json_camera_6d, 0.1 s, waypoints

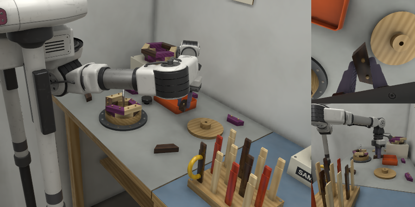R 112 1 1347, -5 88 48, 94 21 -28, 25. Base. Camera 1587, 5 -88 -47
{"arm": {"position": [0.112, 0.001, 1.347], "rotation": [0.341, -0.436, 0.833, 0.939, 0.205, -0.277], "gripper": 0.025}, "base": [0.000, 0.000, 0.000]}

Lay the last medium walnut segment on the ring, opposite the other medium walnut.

{"arm": {"position": [0.064, -0.016, 1.360], "rotation": [0.215, -0.456, 0.864, 0.975, 0.149, -0.165], "gripper": 0.000}, "base": [0.000, 0.000, 0.000]}
